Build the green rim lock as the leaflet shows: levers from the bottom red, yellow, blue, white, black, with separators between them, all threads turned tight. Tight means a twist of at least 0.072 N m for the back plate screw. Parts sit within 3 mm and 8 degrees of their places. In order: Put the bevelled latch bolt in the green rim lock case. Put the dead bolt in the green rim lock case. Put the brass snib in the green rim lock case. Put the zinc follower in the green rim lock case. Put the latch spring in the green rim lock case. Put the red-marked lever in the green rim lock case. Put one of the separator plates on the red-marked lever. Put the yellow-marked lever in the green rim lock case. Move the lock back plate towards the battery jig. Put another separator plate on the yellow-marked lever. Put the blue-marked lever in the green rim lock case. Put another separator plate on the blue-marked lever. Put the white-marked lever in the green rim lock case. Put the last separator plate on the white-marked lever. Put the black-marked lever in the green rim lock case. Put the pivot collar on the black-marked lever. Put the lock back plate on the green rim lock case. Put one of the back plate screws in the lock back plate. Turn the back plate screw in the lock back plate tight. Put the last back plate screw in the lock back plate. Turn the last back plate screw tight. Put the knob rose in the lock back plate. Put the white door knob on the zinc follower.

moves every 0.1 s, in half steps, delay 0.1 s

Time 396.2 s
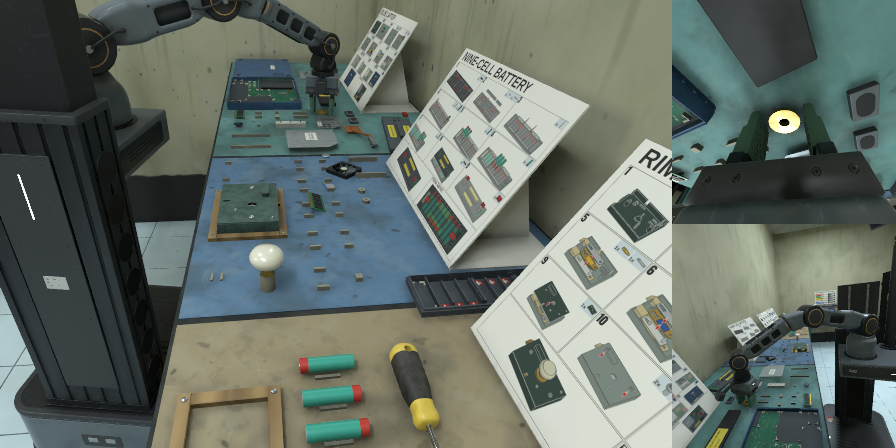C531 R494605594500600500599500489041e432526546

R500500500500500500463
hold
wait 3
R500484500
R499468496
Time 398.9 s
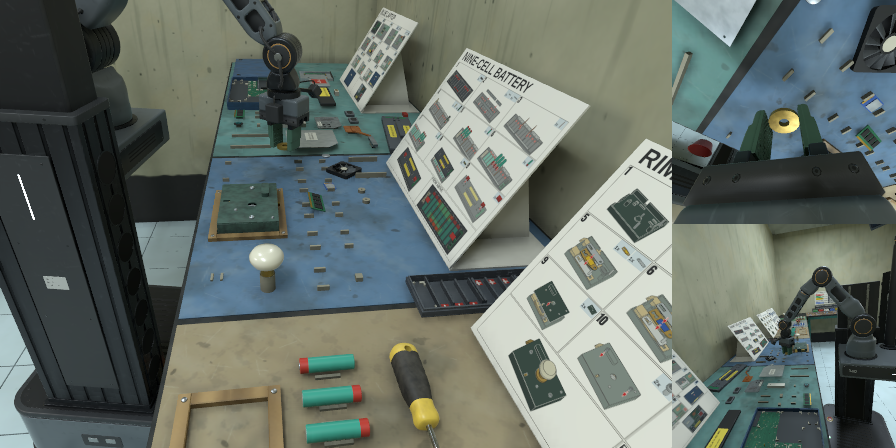C531 R477594487500600501589500454034e418484494

R482500381498512501500
R482500381497510499500
R484500380497508499500
R483500383498508501500
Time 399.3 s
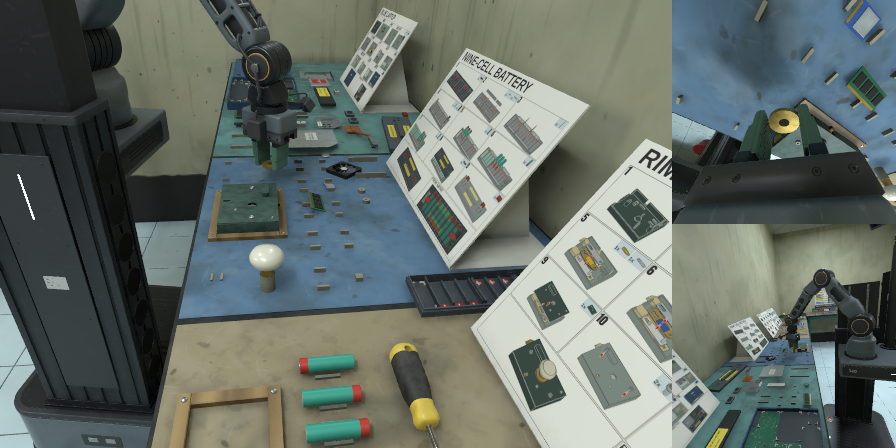C531 R473594461501600501584500446034e417485482

R485500396500508500500
R486500412500506500500
R491500441
R497500463
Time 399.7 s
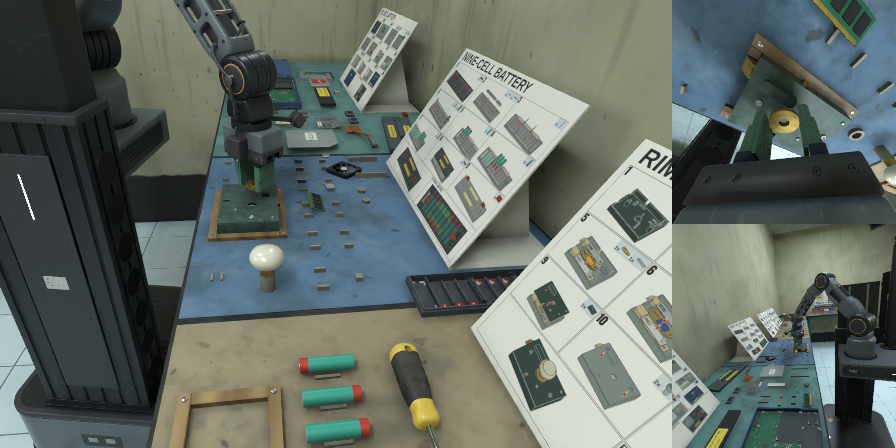C531 R469594438501600501581500442034e416488472

R500498483
R498500494
R500500500
R501500502500502500500
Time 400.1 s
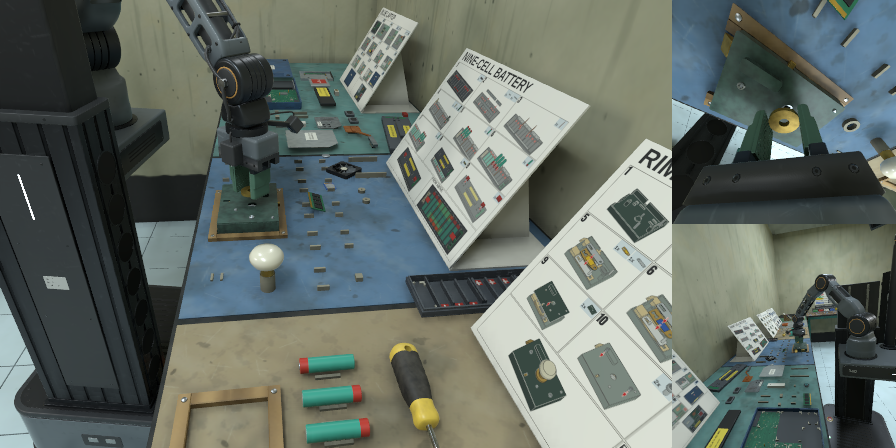C531 R469594433501600500581500442034e415489469

hold
R500500500
hold
hold
R501512494493500504500
